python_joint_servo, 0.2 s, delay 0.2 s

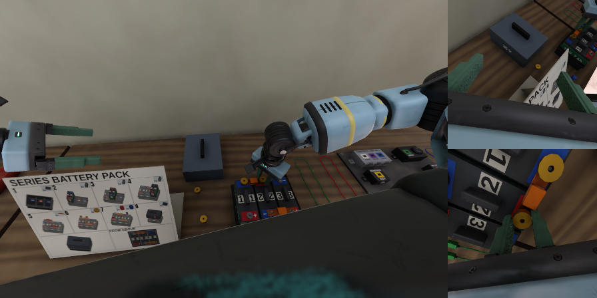R joints 116 47 -125 124 -98 64 -46, 364 -220 127, 1 0 -100, 85 53 1, 27. L joints 48 68 -20 118 -74 64 -29, 446 259 334, 36 -74 -57, -90 -43 -1, 110. Torso joints 493. Base. Camera 122 -17 614, 64 -14 -75, -22 -98 0
right.servo_j([2.027, 0.823, -2.179, 2.168, -1.709, 1.119, -0.797])
right.gripper.move(0.027)
left.servo_j([0.830, 1.182, -0.341, 2.054, -1.288, 1.110, -0.514])
left.gripper.move(0.110)
torso.move(0.493)
base.move(0.000, 0.000, 0.000)

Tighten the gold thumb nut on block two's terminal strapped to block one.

right.servo_j([1.990, 0.834, -2.136, 2.164, -1.718, 1.152, -0.125])
right.gripper.move(0.016)
left.servo_j([0.829, 1.181, -0.342, 2.054, -1.288, 1.110, -0.515])
